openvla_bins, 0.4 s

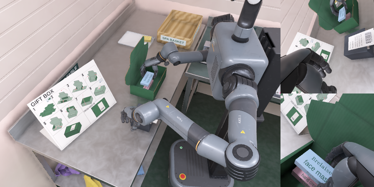R 53 -111 1454, -7 76 65, -97 -19 12, 48, tips 17 14 124, 27 80 125, 6 77 124, -15 74 121. L -41 141 1074, -24 72 65, 31 70 -65, 31, tips 17 -23 124, 26 -70 125, 6 -70 124, -15 -70 121. Base. Camera 1099, 0 -67 -74

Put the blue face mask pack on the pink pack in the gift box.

128 149 151 128 128 128 88 128 128 128 128 128 128 128 128 128 128 128 128 128 128 128 128 128 128 82 128 128 128 128 128 128 128 128 128 128 128 128 128 128 128
